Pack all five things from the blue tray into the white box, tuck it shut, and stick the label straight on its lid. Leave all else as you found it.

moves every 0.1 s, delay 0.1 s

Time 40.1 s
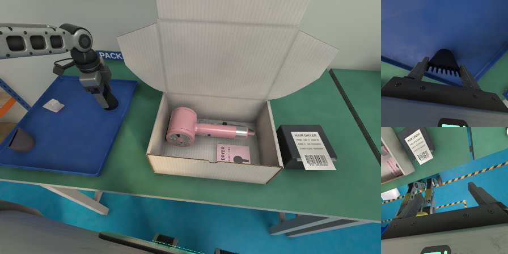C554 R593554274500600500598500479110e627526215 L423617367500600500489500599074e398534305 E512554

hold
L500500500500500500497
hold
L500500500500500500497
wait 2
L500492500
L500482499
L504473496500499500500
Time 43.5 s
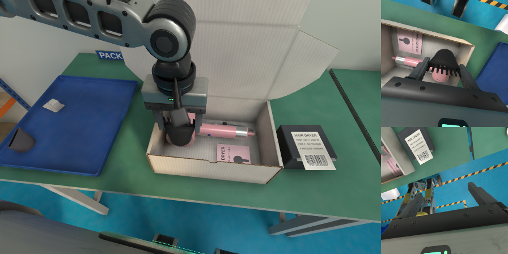C554 R593554274500600500598500479110e627526215 L492587311501600500401501511071e421516317 E512554

L500533500
L501538500
L500540500e507519504
L500536500
L500529500
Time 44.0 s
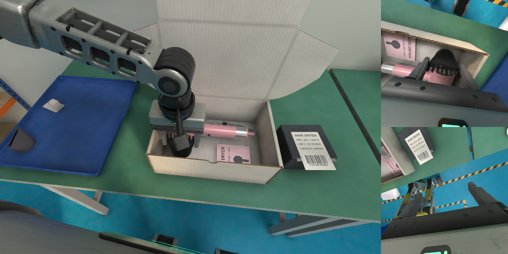C554 R593555274500600500598500479110e627526215 L492607311500600500401500511071e425527319 E512554

L500521500
L500515500
L500513500
L500511500500500500514
L500506500
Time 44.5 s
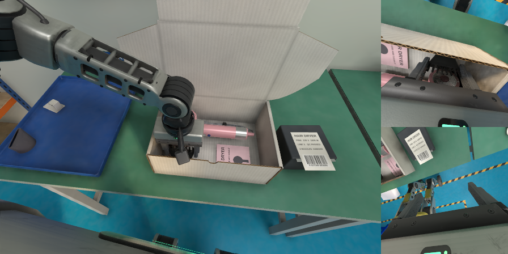C554 R593555274500600500598500479110e627526215 L492617311500600500401500511071e426533320 E512554

hold
hold
hold
hold
L500491500
L500480500
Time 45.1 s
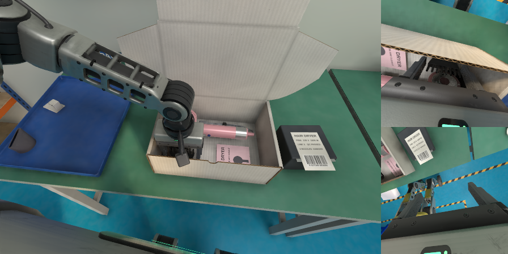C554 R593555274500600500598500479110e627526215 L492617310501600500401501511085e426532319 E512554

Re500501500 L500466501e495478499
L499455501
L493448501500502501500
L483450501500504501500
L466468503500510500500
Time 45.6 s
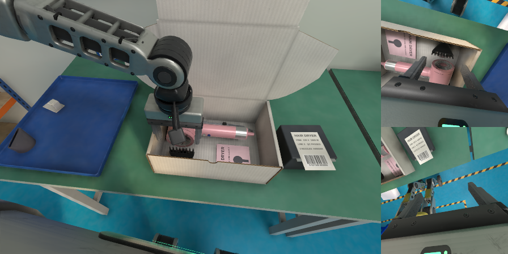C554 R593554274500600500598500479110e626526215 L488592311500600501401500514085e418519316 E512554

L449489505499516500503
L440502506499518500500e443504465
L439506506500518501500
L440506506500518501500
L440507506500518501500
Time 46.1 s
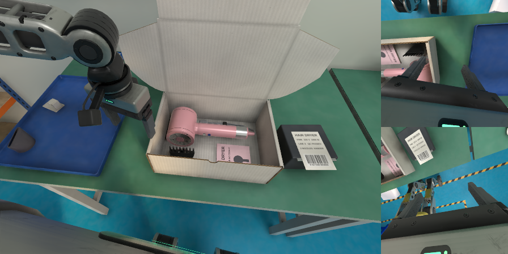C554 R593554274500600500598500479110e627526215 L457590314500600500410500545088e388521296 E512554

L439507507500518500500
L439507507500517500503
L439506506500517501500
L440506506500518501500
L440507507501518501500
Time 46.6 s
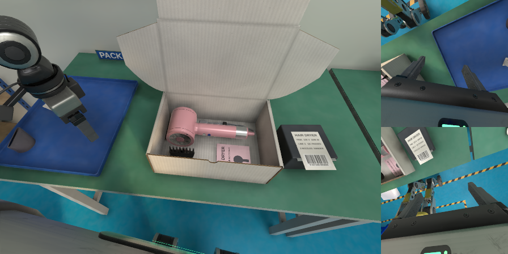C554 R593554274500600500598500479110e627526215 L424594318501600499430501571091e372530268 E512554

L439507507501518501500
L439506507500518501500e496510470
L440506506500518501503
L440506506500518501500
L440506506500518501500
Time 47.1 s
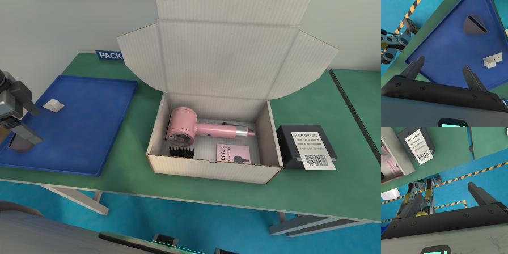C554 R593554274500600500598500479110e627526215 L391597321501600500458501591094e370534253 E512554

L444506507500517501500
L450505506500515501500e500501501
L463503505501511501500e500501502
L476502504501508501500e501502503
L489501503e500499504
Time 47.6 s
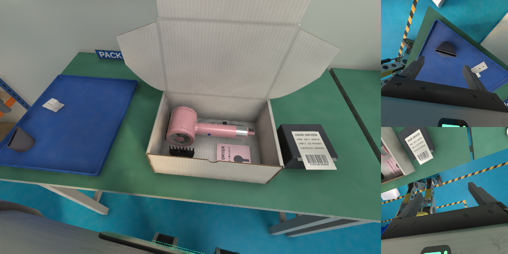C554 R593554274500600500598500479110e627526215 L367600323500600500481500598094e370535252 E512554

Le500499502
L500500500
L500499500500500500500
L500500500
L500501500500500500497
L500507500500501500500
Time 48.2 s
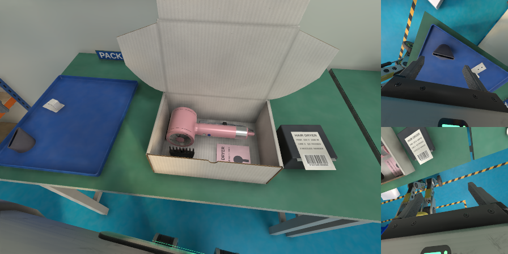C554 R593554274500600500598500479110e627526215 L366600324500600500482500598094e370535253 E512554

L500514499500502500497
L500521500
L500526500500501500497
L500525500
L500521500
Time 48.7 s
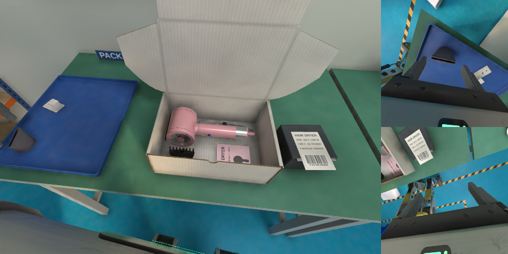C554 R593554274500600500598500479110e627526215 L366610324500600499484500599085e370534255 E512554

L500517500
L500513499
L500507500
L500502500
hold
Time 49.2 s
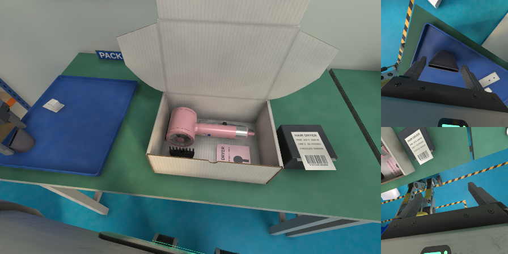C554 R593554274500600500598500479110e627526215 L366617324500600500484500599085e370533258 E512554

L500500500500500500497
hold
L500500500500500500497
hold
L500500500500500500497
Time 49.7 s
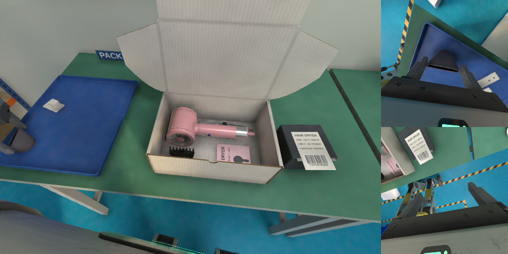C554 R593554274500600500598500479110e627526215 L366617323500600500484500599079e370533258 E512554

hold
L500500500500500500497
hold
L500500500500500500497
hold
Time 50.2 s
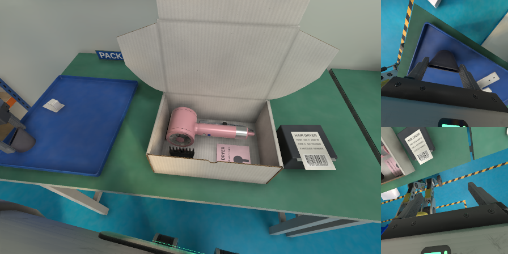C554 R593554274500600500598500479110e627526215 L366617323500600500484500599071e370533258 E512554

L500500500500500500497
hold
L500500500500500500497
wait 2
L500492500
L501483500
L506475499
L514470499500498500500
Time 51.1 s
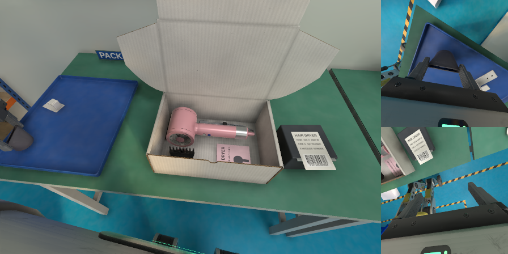C554 R593554274500600500598500479110e627526215 L367612323500600500484500599071e370533255 E512554

L529472497500494499500
L543478496500490499500
L551483495500487500500
L554485494500487500500e501501505
L555486494500487500500e501501509
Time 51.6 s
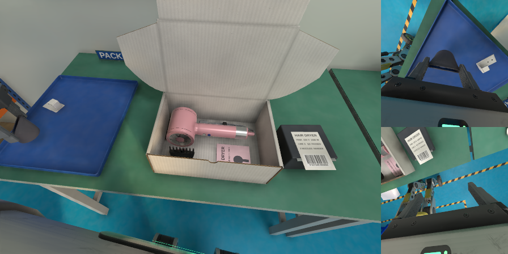C554 R593554274500600500598500479110e627526215 L387599321500600500468500595071e370534252 E512554

L555487495500487499500e501497515
L556487494499487499500e502494522
L556487494499488499500
L555486495500488499500
L555486494499487499500
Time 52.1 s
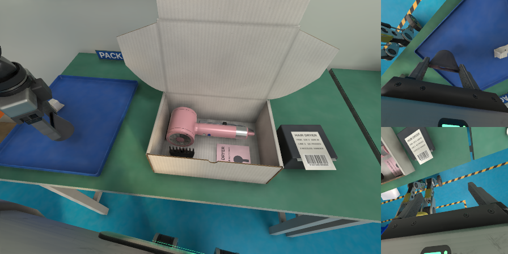C554 R593554274500600500598500479110e627526215 L418592318500600501447499585071e372530265 E512554

L556487494499487500500
L556488494500487500500e518482545
L556488494500487499500
L555489495500486499500
L556493495500486499500
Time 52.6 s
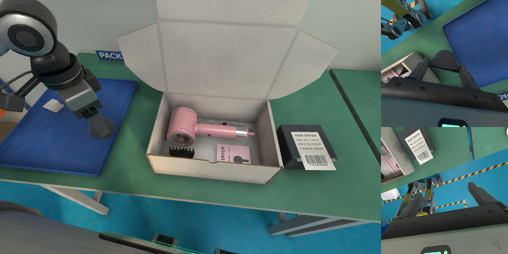C554 R593554274500600500598500479110e627526215 L449585315500600500428500570071e384522291 E512554

L557495494500487499500e545484546
L557498494500487499500e550484542
L557499495500486499500e553488537
L557500495500486499500e557493532
L557501495500487499500e558495526
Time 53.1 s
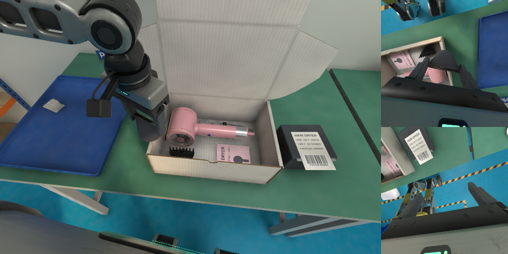C554 R593554274500600500598500479110e627526215 L480583311500600501413500549071e412514313 E512554

L557501495500487499500e559496520
L557501495500487499500e559497514
L557502494500487499500
L556501494500487500500
L552500495500488500500
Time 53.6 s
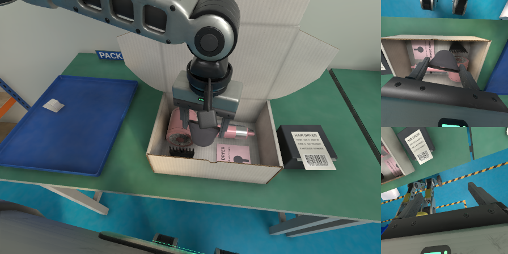C554 R593554274500600500598500479110e627526215 L511584308500600500403500526071e445513320 E512554

L545501496500490499500
L533501498500492499500
L522500499500495499500
L510500500
hold
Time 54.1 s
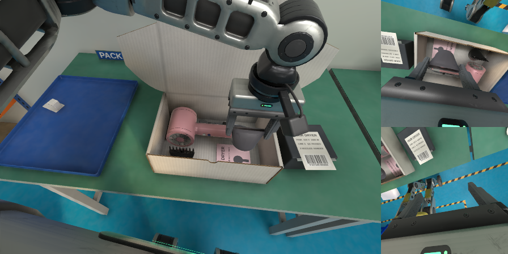C554 R593554274500600500598500479110e627526215 L531584306500600500401500511071e461515319 E512554

L500500501
hold
L500502500
L500509501501499500500e501501500
L500518502e504505500
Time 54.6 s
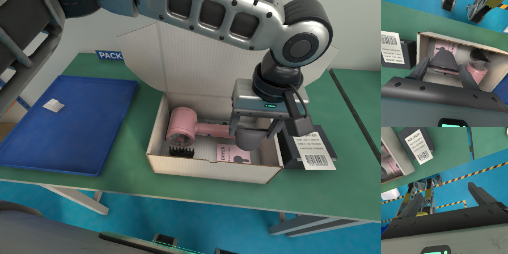C554 R593554274500600500598500479110e627526215 L531585306501600500401500511071e461516319 E512554

L500530502e505514501
L500540501e507520501
L500543500
L500541500500500500500
L499532501
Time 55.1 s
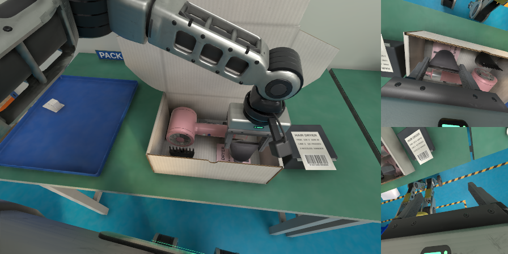C554 R593554274500600500598500479110e627526215 L531604306500600500401500511071e464526319 E512554

L499522500
L500516500
L500513500500500500514
L500507500
hold
